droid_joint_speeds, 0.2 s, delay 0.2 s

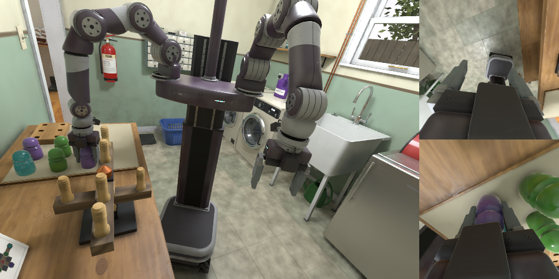R joints 44 51 44 80 0 5 -59, 305 -424 844, 0 0 -100, 26 -97 0, 55. L joints 8 37 28 74 0 41 -8, 515 251 1038, 0 0 -100, 0 -100 0, 94. Torso joints 859. Base. Camera 932 73 1351, -89 -2 -45, -10 98 15

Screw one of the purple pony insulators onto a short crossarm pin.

[-0.24, -0.40, -0.17, 0.20, 0.01, 0.37, -1.09, 0.53, 0.00, 0.01, 0.00, -0.01, 0.00, 0.01, 0.01, 0.00, 0.000, 0.000, 0.000, 0.00]
